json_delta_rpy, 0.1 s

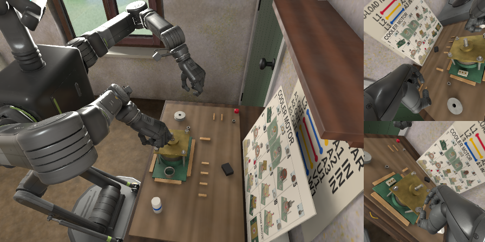R 364 -45 128, 2 -13 -99, 99 14 0, 10, tips 17 29 106, 18 64 108, 7 44 74, -10 40 66, -22 39 60. L 455 206 164, 0 0 -100, -82 57 0, 9, tips 17 -30 106, 18 -64 108, 6 -43 74, -10 -40 66, -22 -39 60. Base. Camera 546 -530 744, -13 70 -70, 99 15 -3

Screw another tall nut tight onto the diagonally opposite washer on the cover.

{"right": {"position": {"x": -0.1, "y": 0.4, "z": 0.3}, "rotation": {"roll": 0.2, "pitch": 0.4, "yaw": 4.4}}, "left": {"grip": 0.10}}
